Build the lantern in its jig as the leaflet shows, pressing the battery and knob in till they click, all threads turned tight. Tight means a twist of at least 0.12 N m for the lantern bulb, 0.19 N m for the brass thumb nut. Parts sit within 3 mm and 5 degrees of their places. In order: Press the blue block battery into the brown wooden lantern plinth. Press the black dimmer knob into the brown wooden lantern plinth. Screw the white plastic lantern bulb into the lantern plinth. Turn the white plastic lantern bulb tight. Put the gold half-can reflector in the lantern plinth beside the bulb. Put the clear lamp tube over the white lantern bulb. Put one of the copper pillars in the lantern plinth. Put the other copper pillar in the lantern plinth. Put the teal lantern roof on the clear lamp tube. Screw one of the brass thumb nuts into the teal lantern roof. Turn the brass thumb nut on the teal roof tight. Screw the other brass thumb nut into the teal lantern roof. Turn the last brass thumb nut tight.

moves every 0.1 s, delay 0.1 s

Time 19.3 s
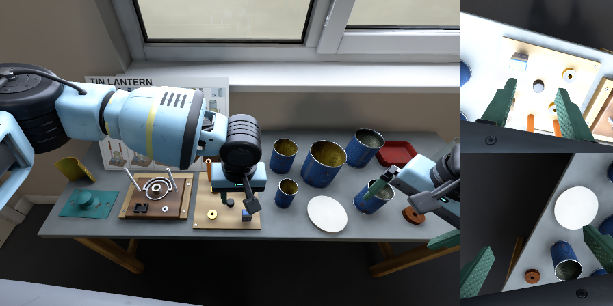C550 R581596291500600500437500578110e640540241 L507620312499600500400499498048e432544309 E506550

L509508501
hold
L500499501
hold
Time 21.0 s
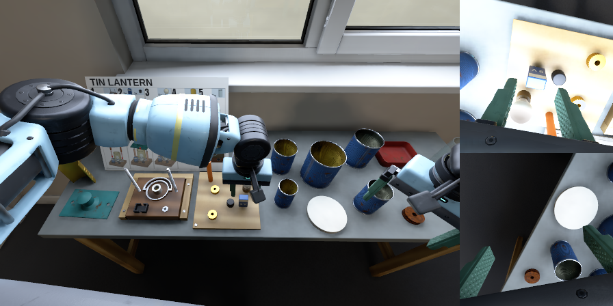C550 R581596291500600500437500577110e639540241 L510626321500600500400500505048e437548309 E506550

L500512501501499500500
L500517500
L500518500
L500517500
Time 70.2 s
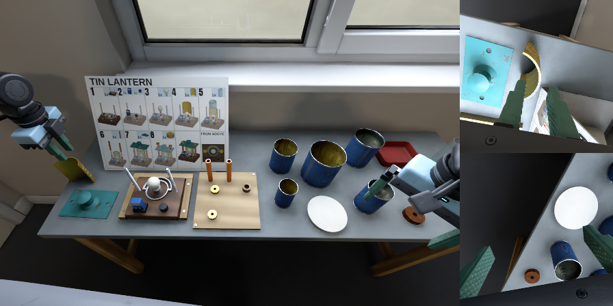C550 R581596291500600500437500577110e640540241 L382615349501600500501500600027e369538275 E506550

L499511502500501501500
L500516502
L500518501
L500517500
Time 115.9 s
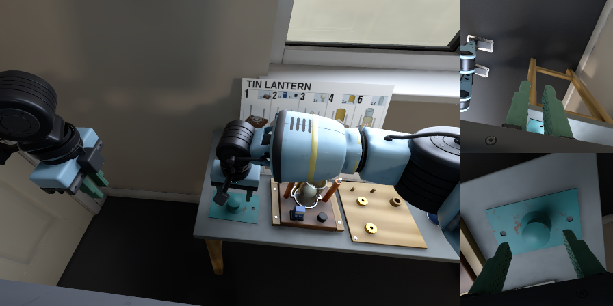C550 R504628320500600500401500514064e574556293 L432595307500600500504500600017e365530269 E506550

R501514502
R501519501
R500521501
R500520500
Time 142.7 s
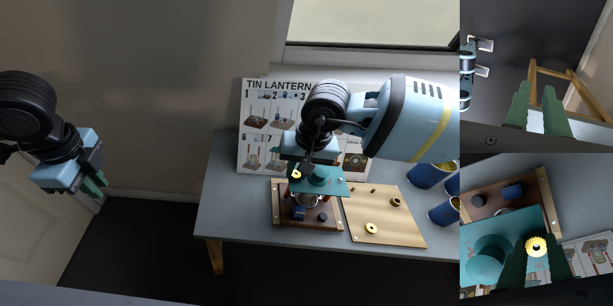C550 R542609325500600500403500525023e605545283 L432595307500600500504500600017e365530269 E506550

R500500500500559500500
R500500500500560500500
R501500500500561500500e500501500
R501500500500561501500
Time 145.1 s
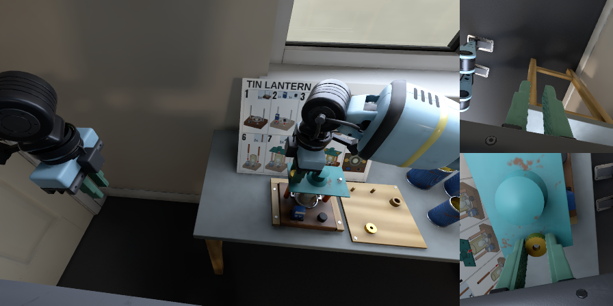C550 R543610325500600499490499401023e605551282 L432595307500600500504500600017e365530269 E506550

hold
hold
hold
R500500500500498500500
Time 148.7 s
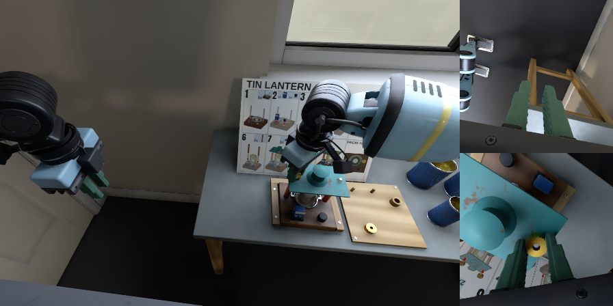C550 R542610325500600500421500439024e605544283 L432595307500600500504500600017e365530269 E506550

R500500500500546500500
R500500500500553500500
R500500500500556500500
R500500500500557500500e499499501
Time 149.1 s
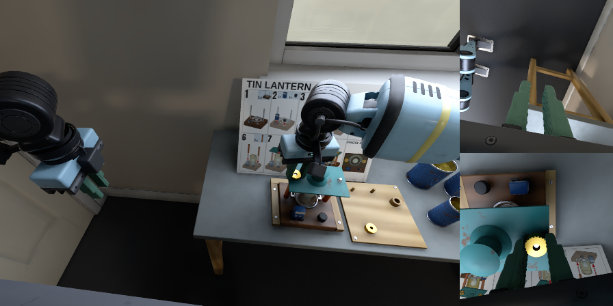C550 R542610325500600500401500513023e605545283 L432595307500600500504500600017e365530269 E506550

R500500500500558500500
R500500500500559500500
R500500500500560500500
R500500500500561500500
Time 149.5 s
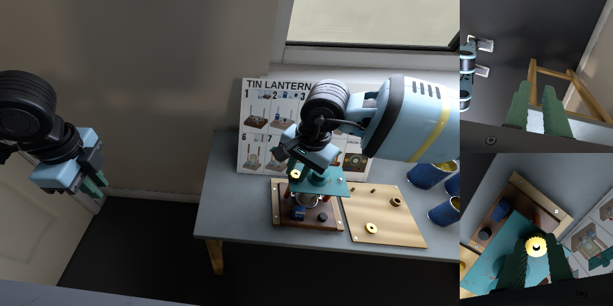C550 R542610325501600500437501577023e605545283 L432595307500600500504500600017e365530269 E506550

R500500500500561500500e500501500
R500500500500560500500
R500500500500560500500
R500500500500561500500
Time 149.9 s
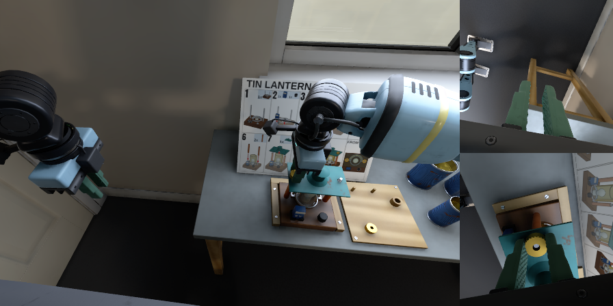C550 R542610325501600499520501598023e605546283 L432595307500600500504500600017e365530269 E506550

R500500500500561500500e501501499
R500500500500560500500
R500500500500560500500
R500500500500560500500
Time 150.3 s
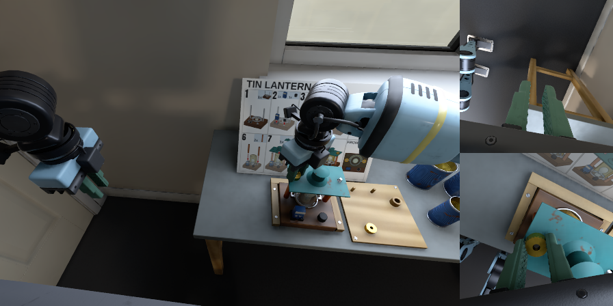C550 R542610325501600498589500545023e605547283 L432595307500600500504500600017e365530269 E506550

R500500500500560500500
R500500500500561500500e501501499
R500500500500561500500
R500500500500560500500
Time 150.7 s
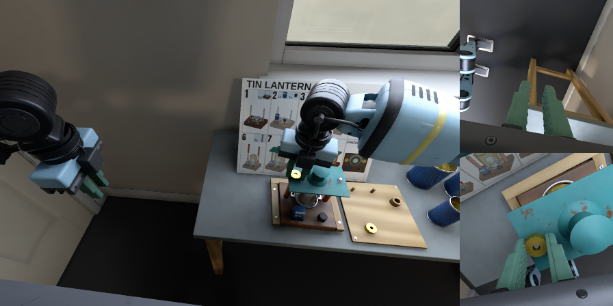C550 R542610325500600498591499459023e605549283 L432595307500600500504500600017e365530269 E506550

R500500500500559500500
R500500500500559500500e501502499
R500500500500555500500
R500500500500545500500
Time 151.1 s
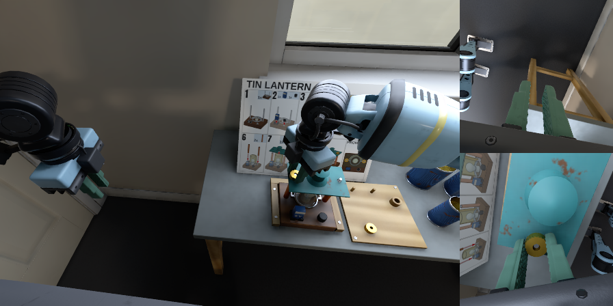C550 R542610325500600499527499404023e605551282 L432595307500600500504500600017e365530269 E506550

R500500500500531500500
R500500500500516500500
hold
hold
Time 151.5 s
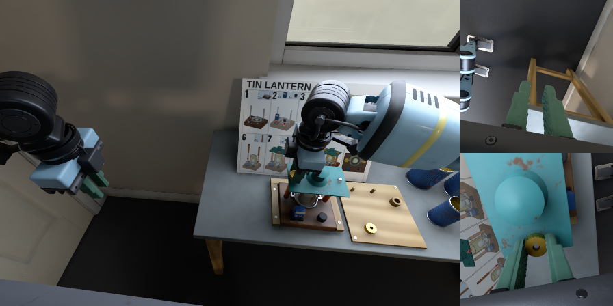C550 R542610325499600499489499401023e605552282 L432595307500600500504500600017e365530269 E506550

R500500500500500500511
hold
hold
hold
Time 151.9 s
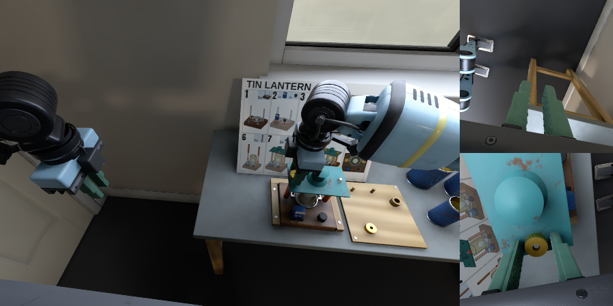C550 R542610325499600499489499401034e605552282 L432595307500600500504500600017e365530270 E506550

R500500500500498500500
R500500500500484500500
R500500500500466500500
R500500500500452500500
R500500500500446500500e500494501
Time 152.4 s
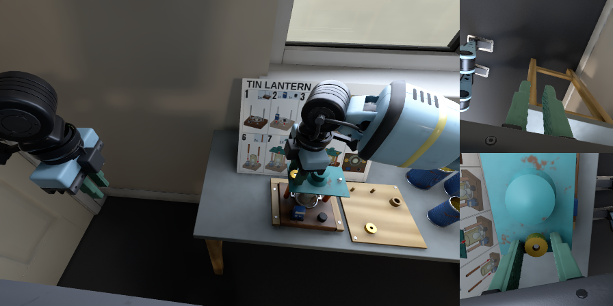C550 R543610325500600499523499403034e605551282 L432595307500600500504500600017e365530270 E506550

R500500500500443500500
R500500500500441500500
R500500500500440500500
R500500500500439500500
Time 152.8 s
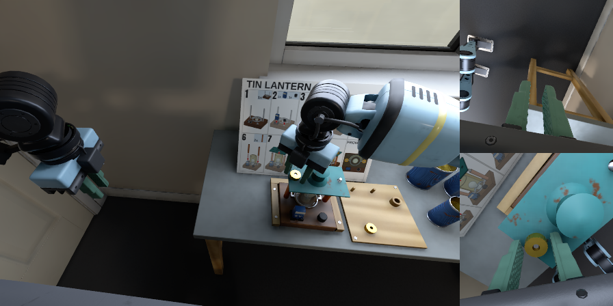C550 R543610325500600498588499453034e605549283 L432595307500600500504500600017e365530269 E506550

R500500500500439500500e500494501
R500500500500440500500
R500500500500440500500
R500500500500439500500
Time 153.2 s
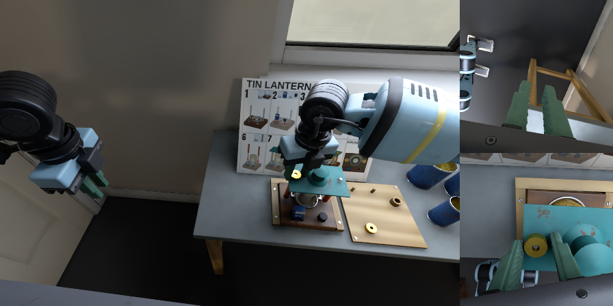C550 R543610325501600498596500529034e605548283 L432595307500600500504500600017e365530269 E506550

R500500500500439501500
R500500500500440500500
R500500500500440500500e501493500
R500500500500440500500
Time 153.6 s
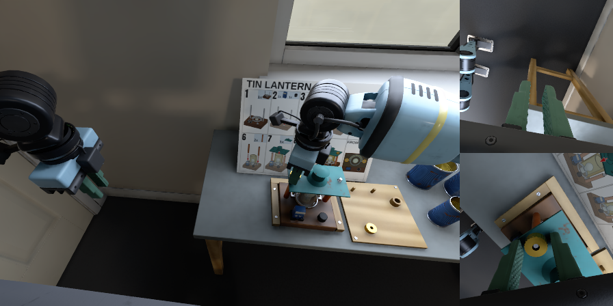C550 R543610325501600499538501593034e605547283 L432595307500600500504500600017e365530269 E506550

R500499500500440500500
R500500500500440500500
R500500500500439500500
R500500500500440500500
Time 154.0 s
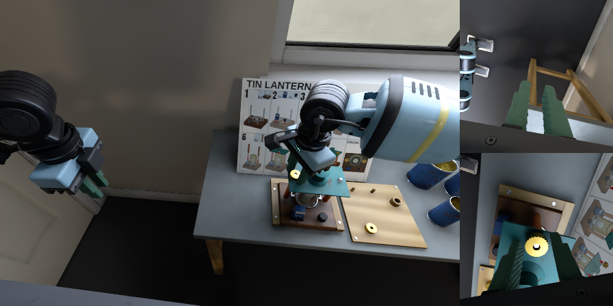C550 R542610325501600500452501588034e605545283 L432595307500600500504500600017e365530269 E506550

R500500500500441500500
R500500500500442500500e499495501
R500500500500442500500
R500500501500442500500
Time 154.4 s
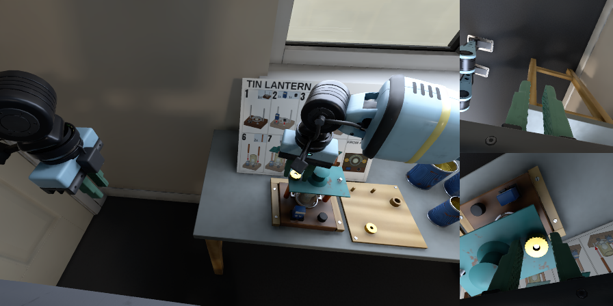C550 R543610325500600500402500519034e605545283 L432595307500600500504500600017e365530269 E506550

R500500500500448500500
R500500500500458500500
R500500500500472500484
R500500500500487500500
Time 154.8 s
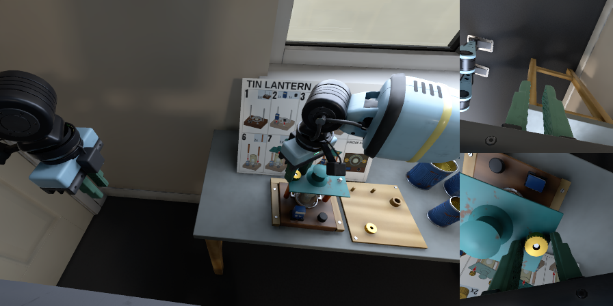C550 R542610325499600500416499446034e605544283 L432595307500600500504500600017e365530269 E506550

hold
hold
R500500500500511499500
R500500500500529499493
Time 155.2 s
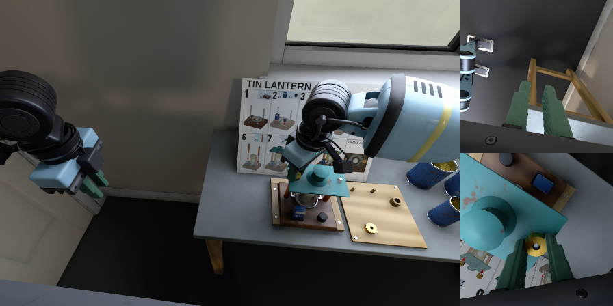C550 R542610325499600500422499437024e605544283 L432595307500600500504500600017e365530269 E506550

R500500500500544500504e500499500
R500500500500553500500
R500500500500558500500
R500500500500559500500
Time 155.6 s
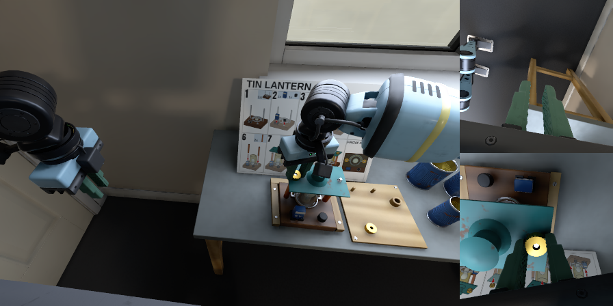C550 R542610325500600500401500490023e605544283 L432595307500600500504500600017e365530269 E506550

R500500500500559500500e500500500
R500500500500559500500
R500500500500559500500
R500500500500560500500
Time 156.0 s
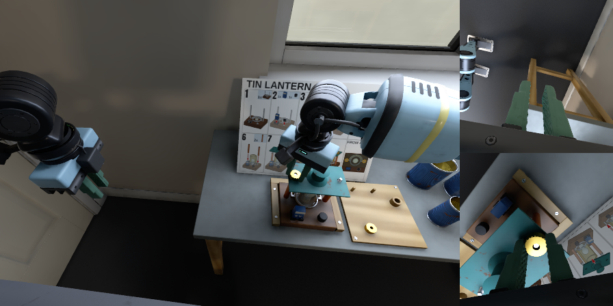C550 R543610325501600500428501570023e605545283 L432595307500600500504500600017e365530269 E506550

R500500500500560500500
R500500500500559500500e500501500
R500500500500559500500
R500500500500559500500
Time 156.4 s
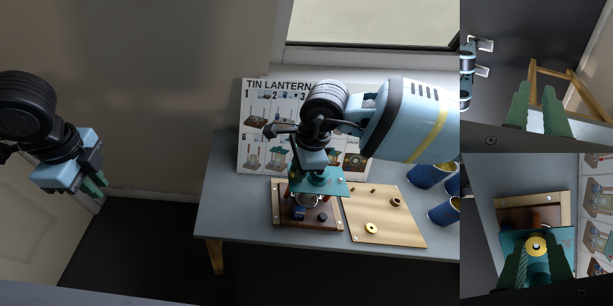C550 R543610325501600499508501600023e605546283 L432595307500600500504500600017e365530269 E506550

R500500500500559500500
R500500500500560500500e500501500
R500500500500560500500
R500500500500559500500
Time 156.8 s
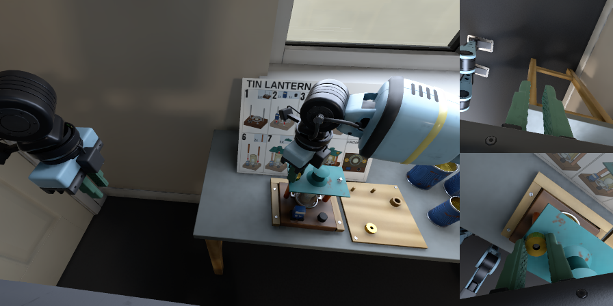C550 R543610325501600498582500558023e605547283 L432595307500600500504500600017e365530269 E506550

R500500500500556500500
R500500500500552500500
R500500500500546500500
R500500500500538500500e500499500
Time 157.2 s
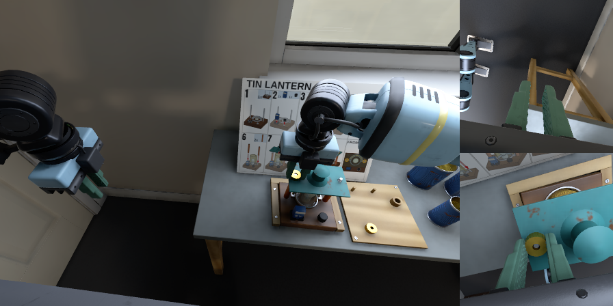C550 R542610325500600498598500479023e605549283 L432595307500600500504500600017e365530269 E506550

R500500500500532500500
R500500500500528500500
R500500500500524500500
R500500500500519500490
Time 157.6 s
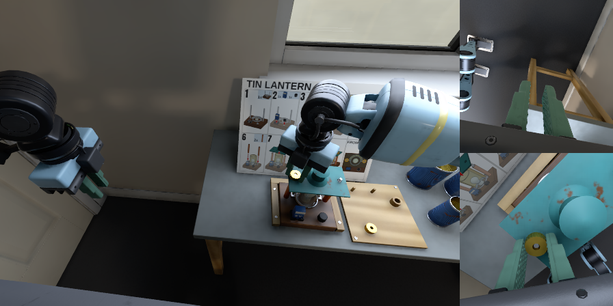C550 R542610325500600499577499436025e605549282 L432595307500600500504500600017e365530269 E506550

R500500500500513500500
R501500500500507500500
hold
hold
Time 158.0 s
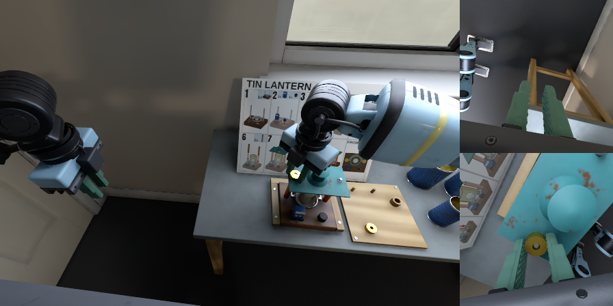C550 R542610325500600499563499422025e605550282 L432595307500600500504500600017e365530269 E506550

hold
hold
R500500500500500500510
R500500500500500500509
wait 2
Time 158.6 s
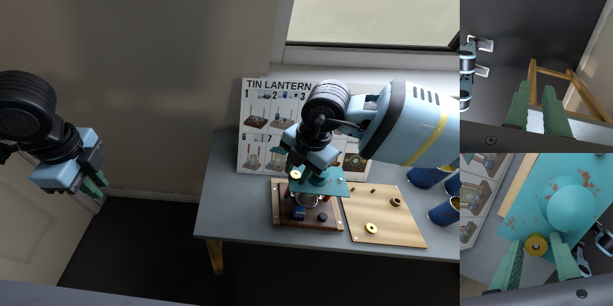C550 R542610325499600499562499422034e605550282 L432595307500600500504500600017e365530269 E506550

R500496500
R500488500
R501478500500499500512
R502468499500498500500
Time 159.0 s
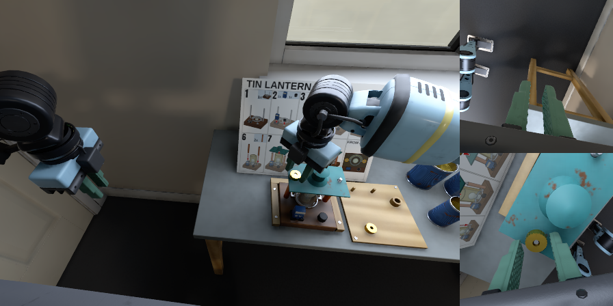C550 R542606325499600499562500422034e606549282 L432595307500600500504500600017e365530269 E506550

R506470497500491500500
R513480495500481500500
R520491492500470500500
R526497490500462500500e523495483
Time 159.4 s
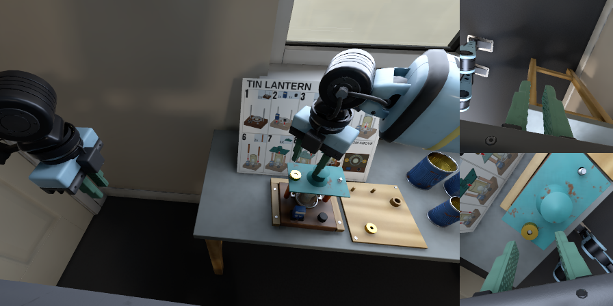C550 R547596324500600499577500436046e608544281 L432595307500600500504500600017e365530269 E506550

R529499488500457500500
R530500487500455499500
R529501488501456499500
R528501489500458500500
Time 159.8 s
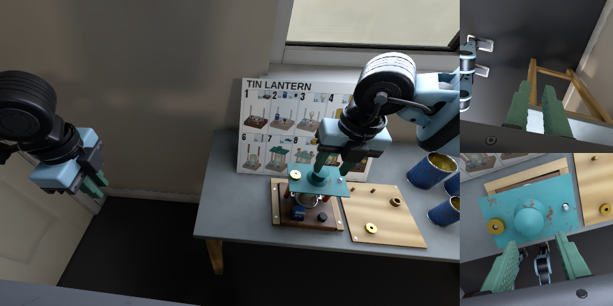C550 R560596318500600500600500502046e620543271 L432595307500600500504500600017e365530269 E506550

R525502490500463500500
R521506491500470500500
R521513491500470499500e514500483
R524520491500463499500
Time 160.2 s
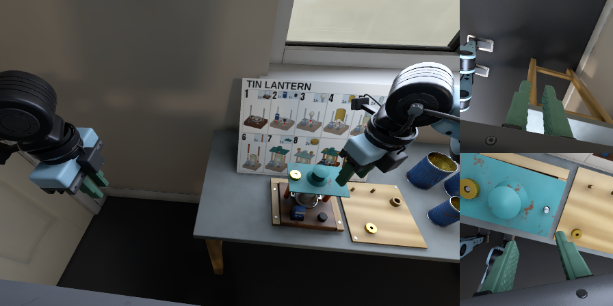C550 R569598314500600500590500544046e626543265 L432595307500600500504500600017e365530269 E506550

R527525490500458500500
R529530488500456500500
R530534488500455500500
R530538488500455500500
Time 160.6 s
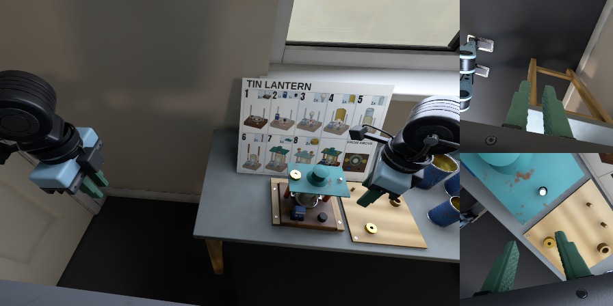C550 R580609309500600500548500588046e632546256 L432595307500600500504500600017e365530269 E506550

R530540488501455500500
R530541488501455499500e509506479
R526535490500461499500e506502486
R519526493500472500500e504503490
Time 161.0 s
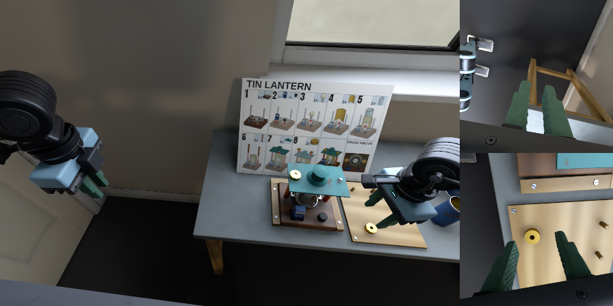C550 R593626304500600500484500599046e637550246 L432595307500600500504500600017e365530269 E506550

R511515496500483500500
R505506498
R501501499500498500500
hold
